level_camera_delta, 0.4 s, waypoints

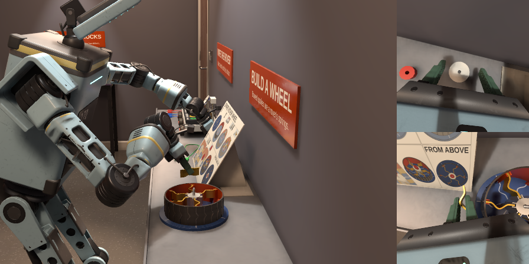R -34 529 1421, 48 85 20, 38 1 -92, 13. L 111 583 1968, 61 79 3, 8 -2 -100, 78. Camera 630, 0 27 96, 100 0 0

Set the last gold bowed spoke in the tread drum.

R537478418500551500487 L500500500
